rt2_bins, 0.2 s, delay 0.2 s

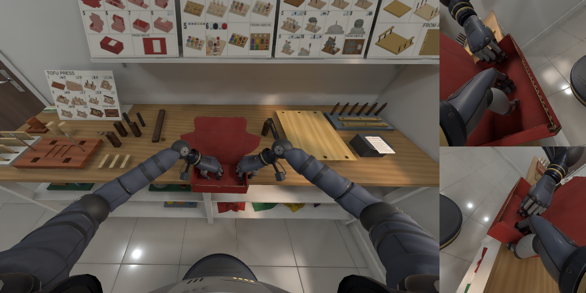R 475 -117 872, 1 1 -100, 6 100 1, 5, tips 16 40 123, 24 59 125, 4 60 125, -12 62 121, -27 62 109. L 484 37 857, 1 -2 -100, -6 100 -2, 23, tips 15 -31 123, 20 -70 125, 4 -68 125, -12 -69 121, -27 -72 110. Base. Head 0 48. Camera 126 0 1472, 67 0 -74, 0 -100 0

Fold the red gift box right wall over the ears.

0 128 128 128 128 128 128 201 128 121 128 128 133 128 128 133 128 128 133 128 128 132 128 128 128 128 128 128 128 187 128 129 128 128 128 128 128 127 128 128 128 128 128 128 128 128 128 128 128 128
